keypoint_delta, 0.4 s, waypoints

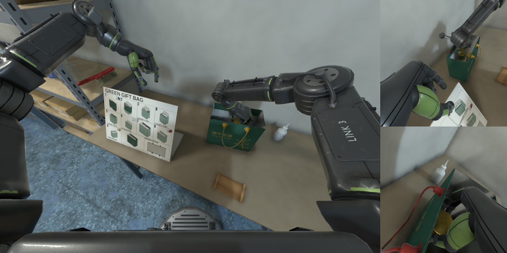R 258 492 452, 13 99 10, 97 -10 -24, 43, tips 16 15 124, 24 73 126, 6 74 125, -10 43 56, -22 41 51. L -148 250 432, 23 90 -37, -85 -1 -53, 15, tips 15 -26 125, 15 -68 126, 6 -44 74, -10 -40 66, -21 -39 59. Base. Head 0 50. Camera 1412, 0 77 64, 100 0 0

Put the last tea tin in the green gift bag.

R516543494514499497485502504t501530493i498485496m500485495r500500500l501499501 L501500500497500497504500502t501500500i500500500m500500500r500500499l500500500 B500500500 E500500
